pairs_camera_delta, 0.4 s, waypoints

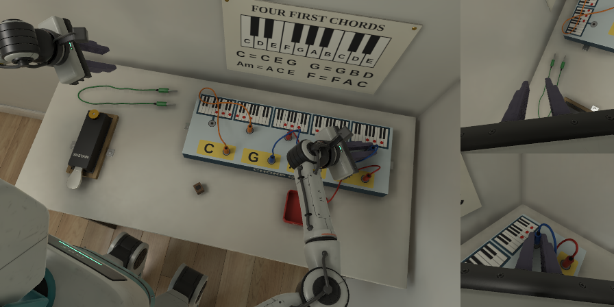R 378 -10 966, 81 -6 58, 30 90 -32, 13. L -305 -232 871, 27 -14 95, 36 93 3, 36. Base. Camera 994, -3 -33 -94

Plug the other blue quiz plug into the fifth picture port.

R: position x=+1 y=+12 z=+31 rotation rx=-0.8 ry=-1.9 rz=+0.6 grip=-13 | L: position x=+2 y=-1 z=+1 rotation rx=-0.1 ry=-0.1 rz=+0.0 | base forward=+0 left=+0 turn_left=+0.0
